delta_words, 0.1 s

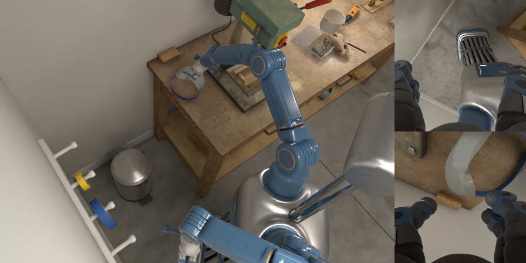R 143 1273 1023, -23 89 39, -54 22 -81, 60, tips 0 -42 116, 15 41 117, -15 41 118. L 92 1044 177, 0 100 0, 15 0 99, 115, tips 0 72 116, 15 -71 117, -15 -71 117. Camera 1433, 10 88 47, 99 -11 0

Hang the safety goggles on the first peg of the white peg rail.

R left 2 down 31 away 22 tipaway 2t500500500i500500500m500500500 L right 0
